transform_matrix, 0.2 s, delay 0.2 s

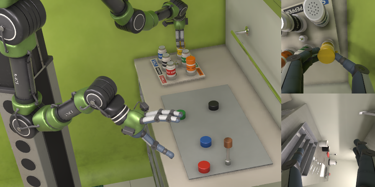R 531 -259 404, 98 -6 -20, 20 -2 98, 126, tips 0 -75 146, 12 74 147, -12 74 147. L 275 804 96, 1 -3 -100, -21 98 -4, 34, tips 0 23 143, 12 -28 146, -12 -28 146. Base. Camera 836 -1209 1246, -31 76 -57, 95 31 -10
right matrix: 0.066 0.203 0.977 0.531 0.998 -0.019 -0.064 -0.259 0.005 0.979 -0.204 0.404; gripper: 0.126; thumb: 0.000 -0.075 0.146; index: 0.012 0.074 0.147; middle: -0.012 0.074 0.147
left matrix: -0.978 -0.207 0.015 0.275 -0.208 0.978 -0.033 0.804 -0.008 -0.036 -0.999 0.096; gripper: 0.034; thumb: 0.000 0.023 0.143; index: 0.012 -0.028 0.146; middle: -0.012 -0.028 0.146
base: 0.000 0.000 0.000

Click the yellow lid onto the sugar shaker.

right matrix: 0.066 0.202 0.977 0.532 0.998 -0.017 -0.064 -0.257 0.003 0.979 -0.202 0.405
left matrix: -0.980 -0.198 0.007 0.275 -0.199 0.979 -0.034 0.803 0.000 -0.035 -0.999 0.097; gripper: 0.037; thumb: 0.000 0.026 0.144; index: 0.012 -0.029 0.146; middle: -0.012 -0.029 0.146
